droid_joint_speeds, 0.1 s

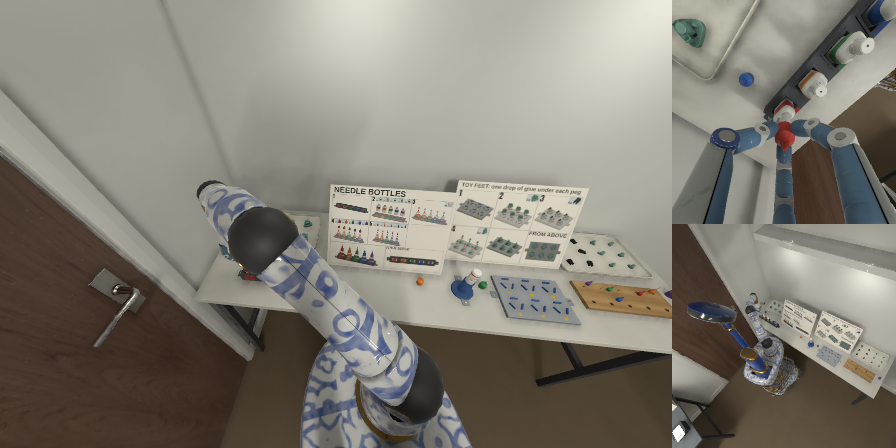R joints -50 45 -21 73 17 65 -146, 501 345 899, -2 0 -100, -99 11 2, 17, tips 0 -16 146, 15 8 146, -14 8 146. Torso joints 483. Base. Camera 19 136 1507, 67 -14 -73, -20 -98 0

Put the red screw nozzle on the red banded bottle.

[0.02, 0.03, 0.03, 0.06, 0.00, -0.10, -0.02, 0.99, 0.000, 0.000, 0.000, 0.000, 0.000, 0.000, 0.000, 0.000, 0.000, 0.000, 0.000, 0.000, 0.00]
